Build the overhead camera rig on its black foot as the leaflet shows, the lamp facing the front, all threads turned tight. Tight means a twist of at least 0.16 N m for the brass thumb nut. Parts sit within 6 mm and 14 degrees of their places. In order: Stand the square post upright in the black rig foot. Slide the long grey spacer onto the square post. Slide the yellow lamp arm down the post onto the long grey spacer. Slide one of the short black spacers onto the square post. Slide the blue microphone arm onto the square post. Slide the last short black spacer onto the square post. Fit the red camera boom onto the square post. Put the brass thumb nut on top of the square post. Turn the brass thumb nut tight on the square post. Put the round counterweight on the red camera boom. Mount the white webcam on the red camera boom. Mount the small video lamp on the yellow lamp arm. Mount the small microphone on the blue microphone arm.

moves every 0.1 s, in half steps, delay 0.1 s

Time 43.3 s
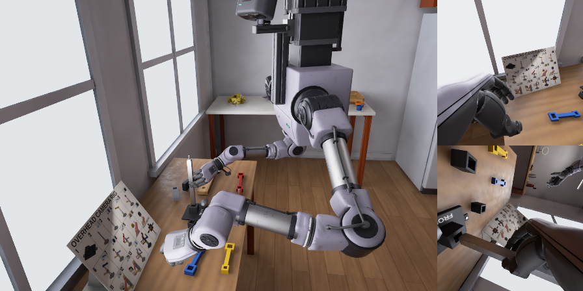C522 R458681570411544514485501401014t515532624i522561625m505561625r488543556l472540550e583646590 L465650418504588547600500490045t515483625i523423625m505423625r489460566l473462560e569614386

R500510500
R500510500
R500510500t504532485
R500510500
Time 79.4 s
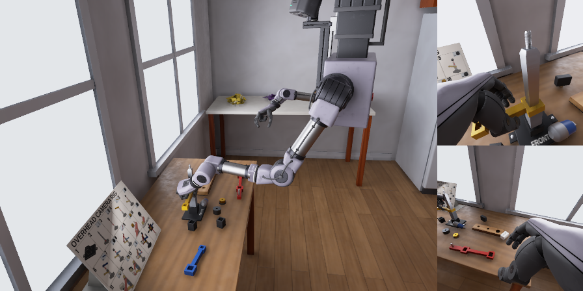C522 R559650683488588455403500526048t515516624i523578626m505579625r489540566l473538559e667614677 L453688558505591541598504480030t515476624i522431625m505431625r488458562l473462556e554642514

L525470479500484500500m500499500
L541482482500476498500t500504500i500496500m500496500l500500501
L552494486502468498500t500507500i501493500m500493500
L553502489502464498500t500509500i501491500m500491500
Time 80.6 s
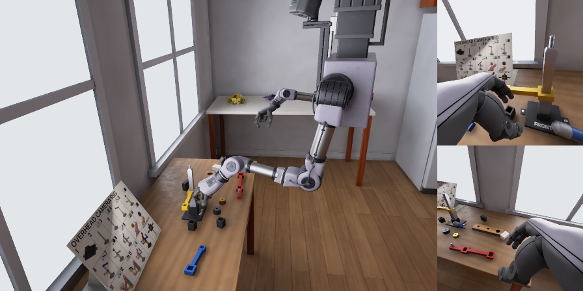C522 R559650683488588455403500526048t515516624i523578626m505579625r489540566l473538559e667614677 L472685548480590538590502544051t515486624i523420625m505420625r489460566l473462559e583651519

L497528485500462498500
L489530483500462498500
L485534483500462500500
L479538481500462500500
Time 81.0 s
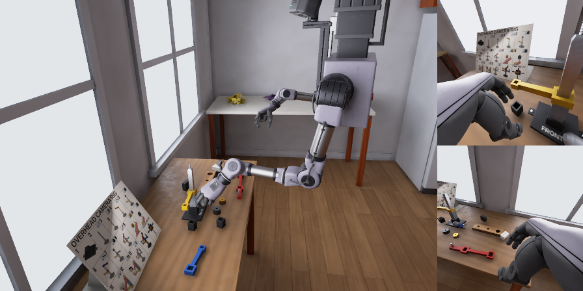C522 R559650683488588455403500526048t515516624i523578626m505579625r489540566l473538559e667614677 L472691545471591531575501566051t515486624i523420625m505420625r489460566l473462559e583650523

L475542481500462498500
L470542479500462498500
L469540481500466500500
L473534484500474500500
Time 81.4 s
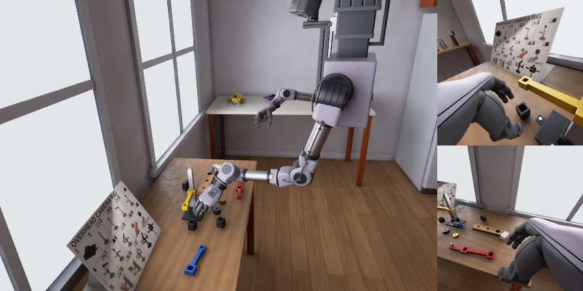C522 R559650683488588455403500526048t515516624i523578626m505579625r489540566l473538559e667614677 L467698541465591524557500582051t515486624i523420625m505420625r489460566l473462559e575648525

L478524487500482500500
L488512491500488500500
hold
L500502500
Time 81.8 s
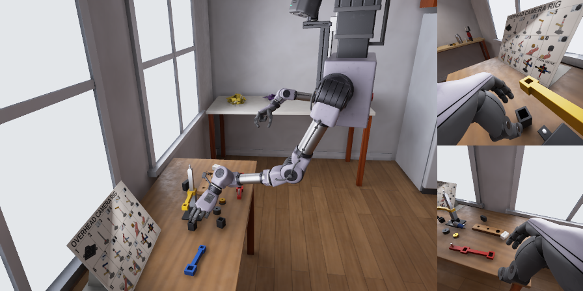C522 R559650683488588455403500526048t515516624i523578626m505579625r489540566l473538559e667614677 L462705538462591517542500591051t515486624i523420625m505420625r489460566l473462559e567646527

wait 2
L500500500
hold
L498506500
L495514503
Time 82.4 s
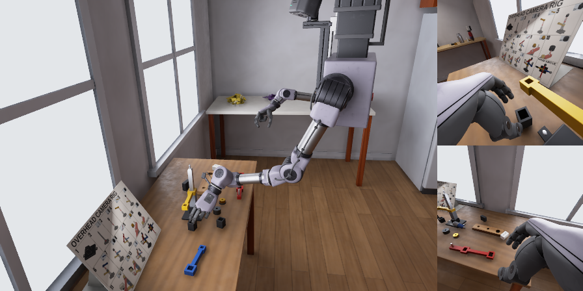C522 R559650683488588455403500526048t515516624i523578626m505579625r489540566l473538559e667614677 L462705538462591517541500591051t515486624i523420625m505420625r489460566l473462559e566646527

L489526506
L482538508
L480544510
L480542508
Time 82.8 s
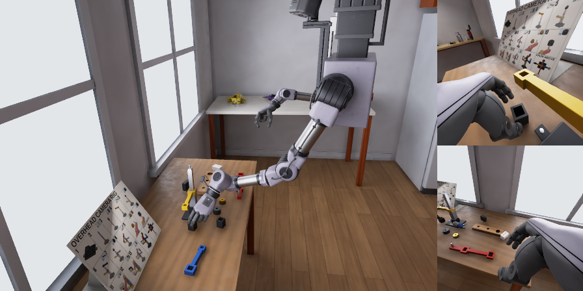C522 R559650683488588455403500526048t515516624i523578626m505579625r489540566l473538559e667614677 L459711539462591517541500591051t515486624i523420625m505420625r489460566l473462559e562644528

L484532507t500497500i500502500m500503500
L491522502t501491500i500504500r500500499l500500499
L496510501t500498500i500501500m500501500r500499500l500501500
L500504500t500495500i500502500m500502500
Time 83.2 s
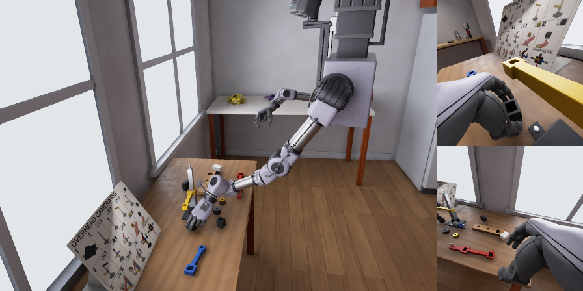C522 R559650683488588455403500526048t515516624i523578626m505579625r489540566l473538559e667614677 L456717540461591517541500591044t515481624i523423625m505423625r489460566l473462559e555640531

Lt500503500i500499500m500500501l500500501
Li500501500
Lt500499500i500503500m500502500r500501500
Lt500494500i499507500m500506499
Lt500490500i499509500m500510499
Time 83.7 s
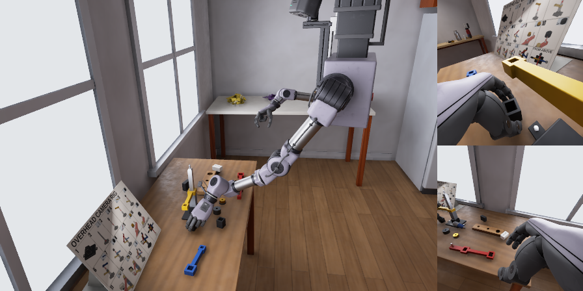C522 R559650683488588455403500526048t515516624i523578626m505579625r489540566l473538559e667614677 L456717540462591517541500591045t515483624i523423625m505423626r489459566l473462560e554639531

Lt500490500m500510500
Lt500491499i500505499m500504499r500500499l500500499
Lt502477493i499511497m500510496r500500497l500500497
Lt504463484i499519494m500517492
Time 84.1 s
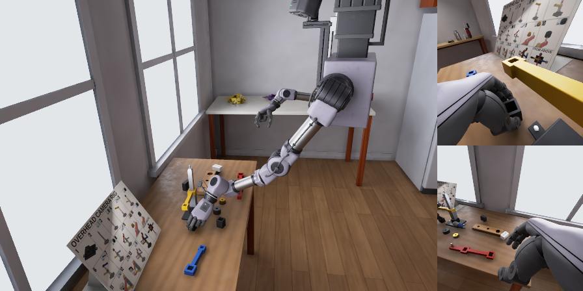C522 R559650683488588455403500526048t515516624i523578626m505579625r489540566l473538559e667614677 L456717540462591517541500591029t515475625i522431625m505431626r489460566l473462560e554639531

Lt505461482i498520493m500519492r500500497
L500498500t505460481i498523492m500522491r500500497l500500498
L500494500i498524492l500500498
L500486500r500500497l500500498
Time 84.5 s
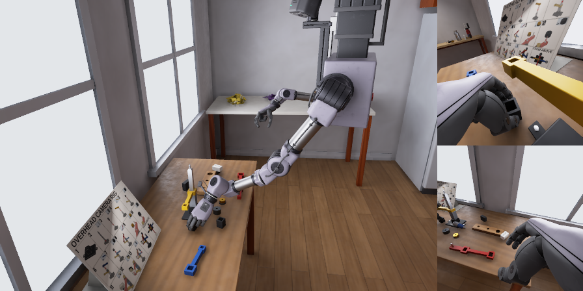C522 R559650683488588455403500526048t515516624i523578626m505579625r489540566l473538559e667614677 L456717540462591517541500591026t515472624i522432625m505431625r489460562l473462557e554639531

L500474500t505463483i498522493m500521491r500500497l500500498
L500462500t505466485i498520493m500519492l500500498
L500452500t505468487i499518494m500517493r500499498l500499498
L500456500t504471489i499517495m500516494r500499498l500499498
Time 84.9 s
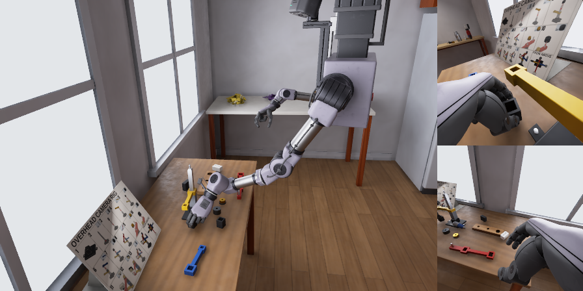C522 R559650683488588455403500526048t515516624i523578626m505579625r489540566l473538559e667614677 L456712540462591517541500591026t514473624i522432625m505432625r489460559l473462554e557641530

L500466500t504472489i499516495m500515494l500499498
L500480500t504473490m500514494r500499499
Lt503474491i499515496m500514495l500499499
Lr500498499
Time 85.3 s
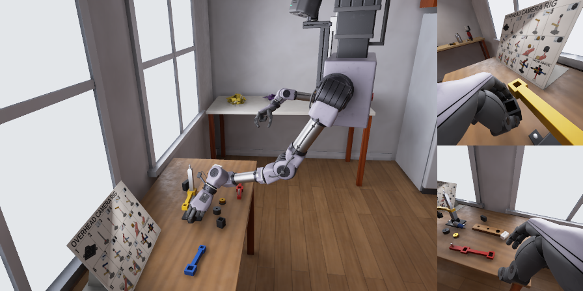C522 R559650683488588455403500526048t515516624i523578626m505579625r489540566l473538559e667614677 L456705540462591517541500591026t515473624i522432625m505432625r488459557l473461552e560643529

Lt503473491l500499499
Lt503473490
L506496499500504500500
L519492496500506500500
L539484492502512500500t504470489i499516495m500515494
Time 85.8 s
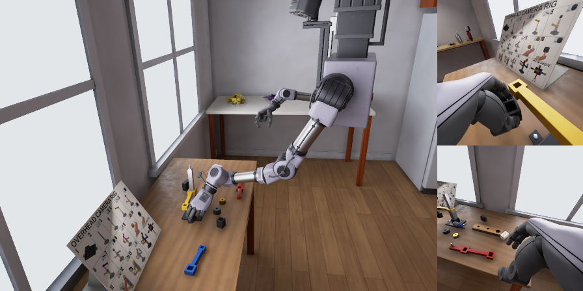C522 R559650684488588455403500526048t515516624i523578626m505579625r489540566l473538559e667614677 L457705540462591517542500591026t515473624i522432625m505432625r488457556l472460551e561643529

L557474489502520500500i499517495
L568458488500528500500t504469488
L570444486500534502500
L559430490500538502500
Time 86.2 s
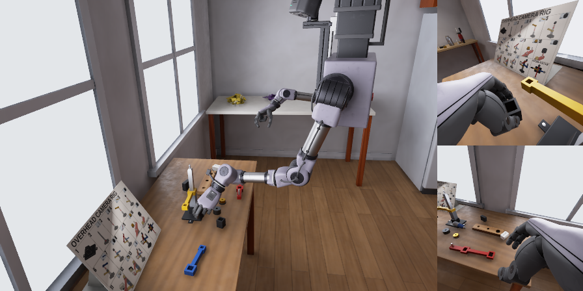C522 R559650683488588454403500526048t515516624i523578626m505579625r489540566l473538559e667614677 L467699538464591523553500585026t515473624i522432625m505432625r488457556l472460551e575649524

L544420495500540502500
L522414504502538500500
L504408511502540500500
L489406516500540500500
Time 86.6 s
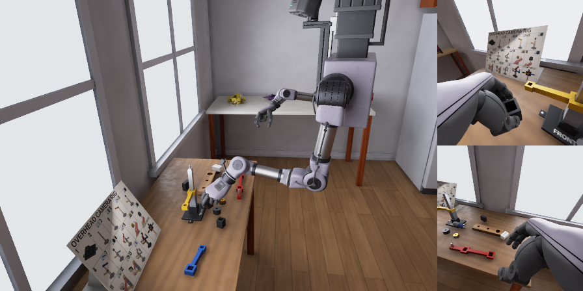C522 R559650683488588455403500526048t515516624i523578626m505579625r489540566l473538559e667614677 L477684538471590532574500567026t515473624i522432625m505432625r488457556l472460551e588651518

L477406522500538502500
L467406530500538502500t504470489i499516495
L460412535500538500500
L453416539502540500500
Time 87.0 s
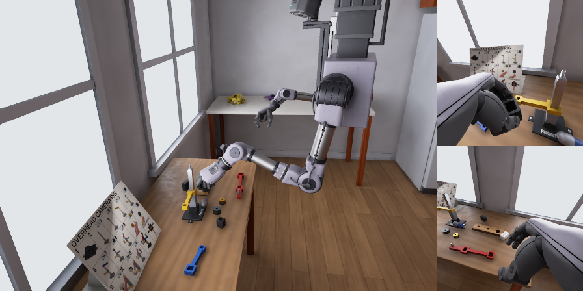C522 R559650683488588455403500526048t515516624i523578626m505579625r489540566l473538559e667614677 L474665542480590539590501544026t515473624i522432625m505432625r488457556l472460551e580651516

L450424543502540500500
L451432549502540500500
L452442553500538500500
L460458557500538500500
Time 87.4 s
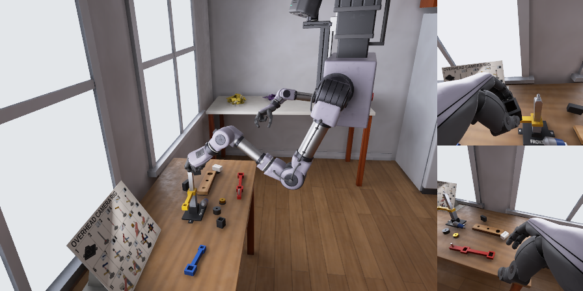C522 R559650683488588455403500526048t515516624i523578626m505579625r489540566l473538559e667614677 L464649552491590543599501517026t515473624i522432625m505432625r488457556l472460551e562646516

L463472560502538502500
L472490557502534502500
L482510549502528500500
L490526537500520500500
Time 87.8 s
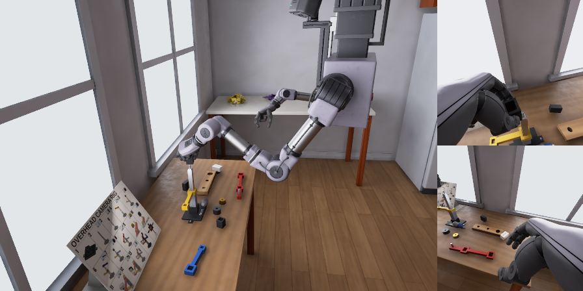C522 R558650683488588455403500526048t515516624i523578626m505579625r489540566l473538559e667614677 L457643563502590544600502491026t515473624i522432625m505432625r488457556l472460551e550639521

L496536522500510500500
L498536510500504500500
L500528502
L500516500
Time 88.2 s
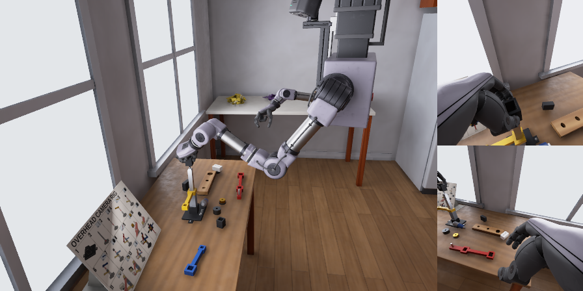C522 R559650683488588455403500526048t515516624i523578626m505579625r489540566l473538559e667614677 L456648569507590544598501481026t515473624i522432625m505432625r488457556l472460551e549638523

hold
hold
hold
hold
hold
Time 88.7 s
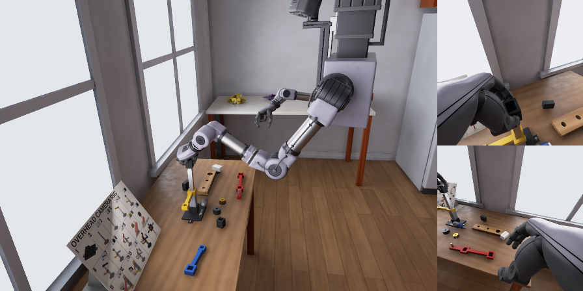C522 R559650683488588455403500526048t515516624i523578626m505579625r489540566l473538559e667614677 L456651569507590544598502481026t515473624i522432625m505432625r488457556l472460551e550639523

hold
L498500500500502500500
L498504500
L498508500500502498500
L500512500
L500512500
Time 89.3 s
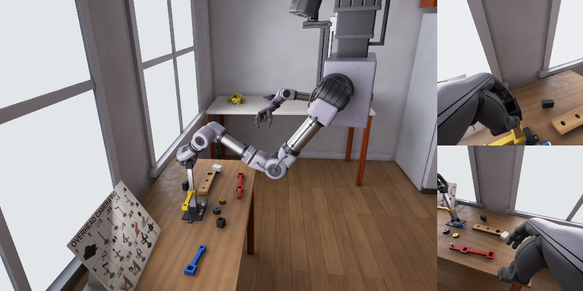C522 R559650683488588455403500526048t515516624i523578626m505579625r489540566l473538559e667614677 L456652569508589544598501480026t515473624i522432625m505432625r488457556l472460551e549639523

L500512500
L500512500
L500510500
hold
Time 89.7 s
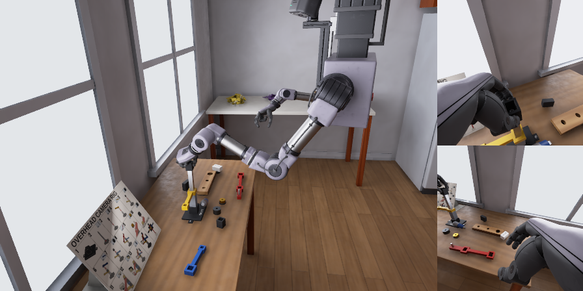C522 R559650683488588455403500526048t515516624i523578626m505579625r489540566l473538559e667614677 L456654569508589544598501480026t515473624i522432625m505432625r488457556l472460551e550639522

hold
hold
L500510500
L500526500
L500550502
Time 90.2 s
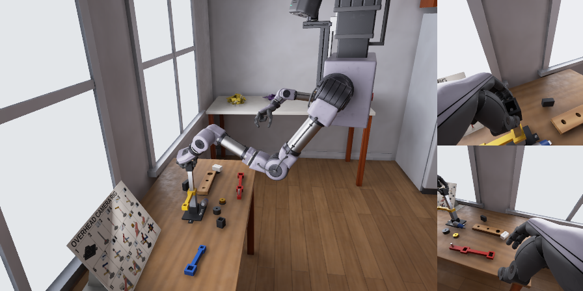C522 R559650683488588455403500526048t515516624i523578626m505579625r489540566l473538559e667614677 L456655569508589544598501480026t515473624i522432625m505432625r488457556l472460551e550639522

L502568502
L502578502
L502578500
L500570500
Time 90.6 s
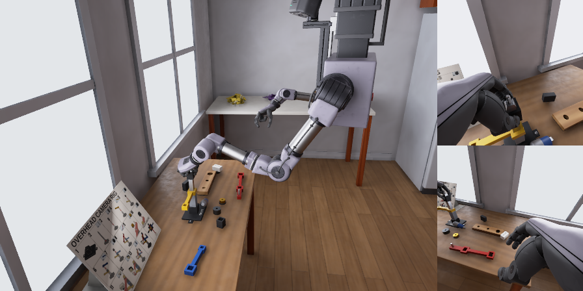C522 R559650683488588455403500526048t515516624i523578626m505579625r489540566l473538559e667614677 L456668569509589544598501480026t515473624i522432625m505432625r488457556l472460551e553641522

L500556500
L500538502
L500524502
L500514500
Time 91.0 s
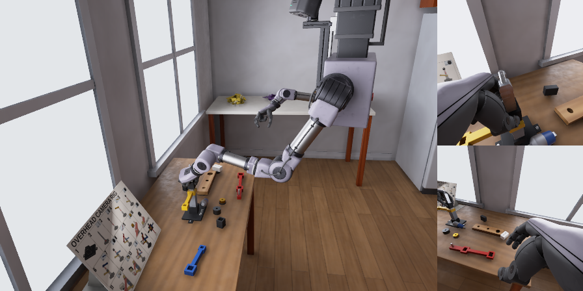C522 R559650683488588455403500526048t515516624i523578626m505579625r489540566l473538559e667614677 L456680569508589544598501480026t515473624i522432625m505432625r488457556l472460551e554641522

L500508500
L500504500
hold
hold
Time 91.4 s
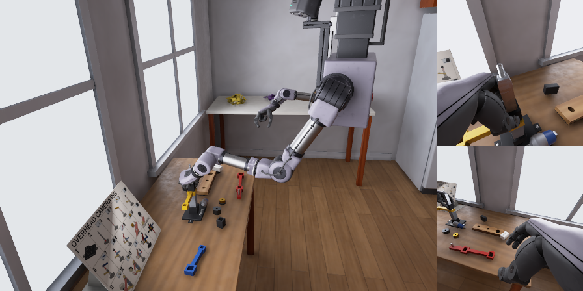C522 R559650683488588455403500526048t515516624i523578626m505579625r489540566l473538559e667614677 L456682569508589544598501480026t515473624i522432625m505432625r488457556l472460551e554641522

hold
Lt502485496i499508498m500508497
Lt500499500i500501500m500501500
Lt500501500i500499500m500499500
hold
Lt500500499i500499500m500499500
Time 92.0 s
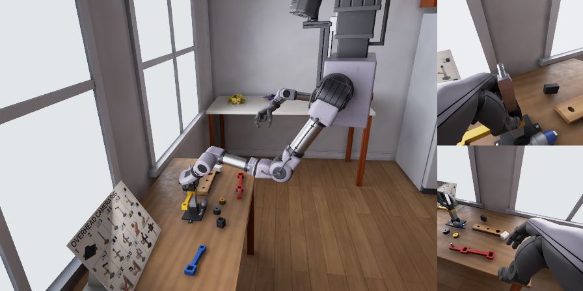C522 R559650683488588455403500526048t515516624i523578626m505579625r489540566l473538559e667614677 L456682569508589544598501480030t515476624i522431626m505431625r488457556l472460551e554641522

Li500499500m500499500
Lt500504500i500495500m500495500
Lt500505501r500502505l500501504
Li500497500m500497500r500503506l500501505
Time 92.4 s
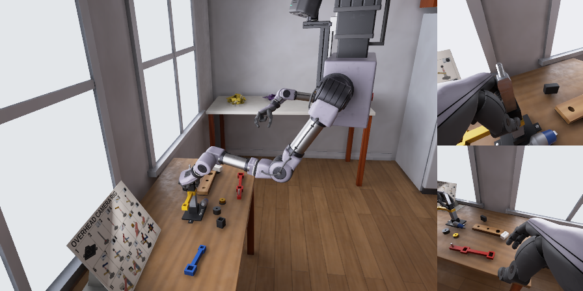C522 R559650683488588455403500526048t515516624i523578626m505579625r489540566l473538559e667614677 L456682569508589544598501480035t515477624i523428626m505428625r488457556l472460551e554641522

Lt500501500i500501500m500501500r500502508l500501505
L500494498t500502500i500498500m500498500l500501505
L499486494t500504500i500495500m500495500r500500504
L497478485498500502500m500495500l500501503
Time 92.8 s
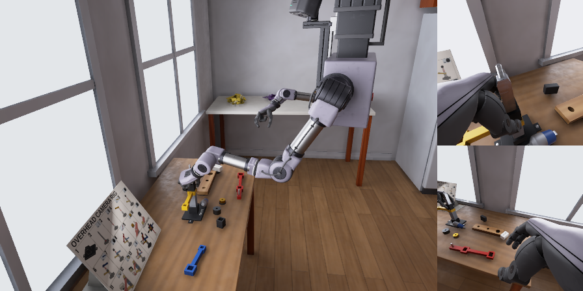C522 R559650683488588455403500526048t515516624i523578626m505579625r489540566l473538559e667614677 L456682569508589544598501480040t515481624i523426626m505426625r489460564l473462557e554642522

L495470474496500501500
L497472456491498502500t500495500i499506500m500505500
L499484436485498505500i499506500m500505500
L505504419476498507500m500505500
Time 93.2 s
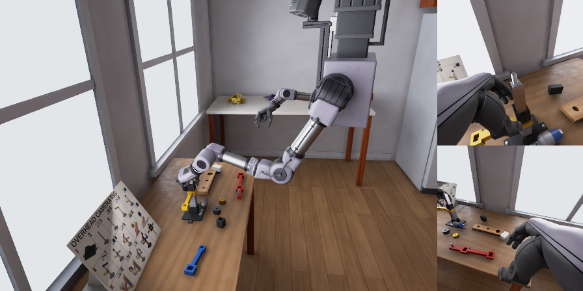C522 R559650684488588455403500526048t515516624i523578626m505579625r489540566l473538559e667614677 L455676562506591540598501481042t515482625i523425626m505424625r489460566l473462559e554642518

L507520406470498508500t500495499i500502499m500502499
L509530400465498509500t501488498i500506499m500505499r500500498l500500498
L511532398463498511500t500501500i500501500m500501500r500500501l500500501
L515536397461500510500t500503501r500500501l500500501
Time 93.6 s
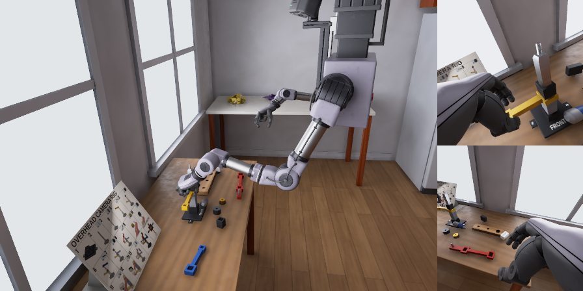C522 R559650683488588455403500526048t515516624i523578626m505579625r489540566l473538559e667614677 L456681542500598520598503482028t516473623i523431625m505429625r489460565l473462559e558644510

L519538398461504508500i500497501l500500501
L519542400462506506500i500498500
L521546400462506506500t500501500i500499500
L522554404464508507500
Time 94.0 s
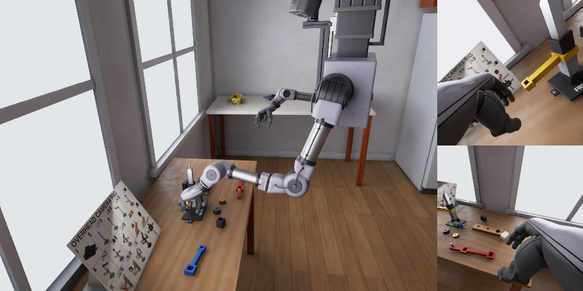C522 R559650683488588455403500526048t515516624i523578626m505579625r489540566l473538559e667614677 L460689521495600493597504478035t515478625i523428626m505428625r489460566l473463560e564646500

L525560409464510507500
L523562419466510507500
L521564429470510506500
L516554444477508503500
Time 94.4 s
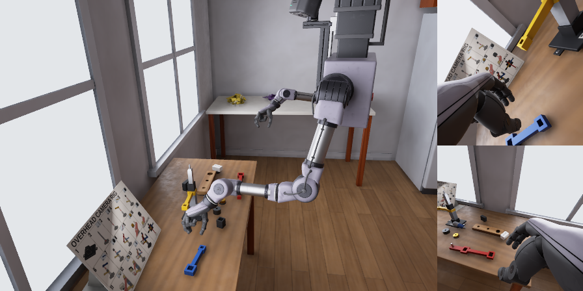C522 R559650683488588455403500526048t515516624i523578626m505579625r489540566l473538559e667614677 L464700502488595470596502471035t515478625i523428625m505428625r489460566l473463560e570647492

L512540460483506503500
L506522479489504502500
hold
hold
